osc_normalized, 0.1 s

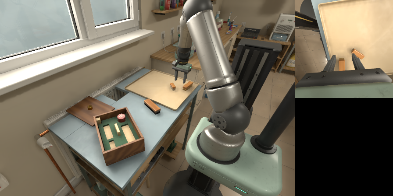R -342 -345 111, 0 0 -100, -6 -100 0, 50. Base. Camera 515 -13 625, -66 -46 -60, -57 82 -1

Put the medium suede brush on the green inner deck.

[-0.141, 0.033, -0.023, -0.005, -0.001, -0.024, 0.08, 0.000, 0.000, 0.000]
